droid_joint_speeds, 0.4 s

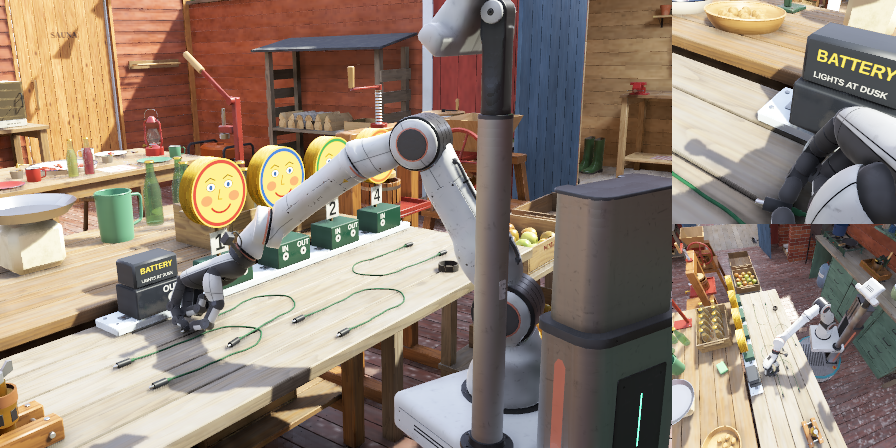R joints -33 23 102 49 29 -42, 549 479 7, -26 40 -88, 86 51 -2, 0, tips 24 53 154, 26 80 156, 9 62 91, -14 59 81, -31 59 73. Torso joints 353. Base. Camera -825 866 609, 84 -47 -26, -50 -87 -3

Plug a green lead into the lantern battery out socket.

[-0.12, -0.20, 0.14, -0.50, -0.38, 1.07, 1.00, 0.001, -0.007, 0.006, -0.002, 0.002, 0.002, 0.000, 0.003, -0.001, 0.000, 0.003, -0.001, 0.000, 0.000, 0.000, 0.000, 0.000, 0.000, 0.000]
